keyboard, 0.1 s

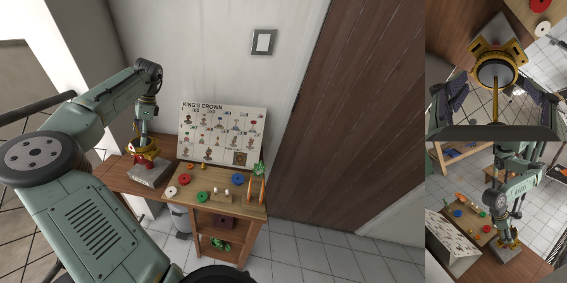R -284 350 483, -31 94 -16, 46 0 -89, 103. Camera 568, 0 61 79, 100 0 0

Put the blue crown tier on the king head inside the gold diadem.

> d9 r6 s1 l1
